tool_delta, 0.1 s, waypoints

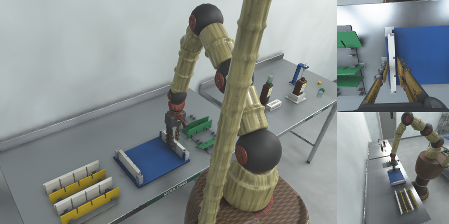R 87 993 1109, 1 100 0, -80 1 -61, 27. Base. Camera 1052, 4 59 81, 100 -6 0

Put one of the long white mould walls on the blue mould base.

R500499500500500500500 B500500500
